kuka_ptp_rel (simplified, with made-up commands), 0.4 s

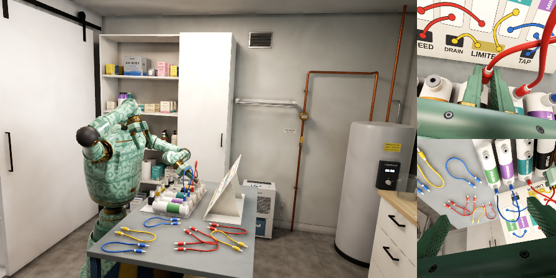R joints 139 53 -74 126 -117 135 -154, 370 -216 360, 42 0 -91, 0 100 0, 110. L joints 81 17 -80 111 57 -117 -56, 573 17 127, 84 -2 -55, 1 -100 5, 14. Torso joints 273. Base. Camera 1085 -1408 642, -29 94 -17, 95 30 4

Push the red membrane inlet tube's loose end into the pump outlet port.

L: PTP_REL {A1 0.54, A2 1.84, A3 -0.47, A4 2.65, A5 -0.57, A6 -1.34, A7 -0.88}
L: GRIP(0.3)
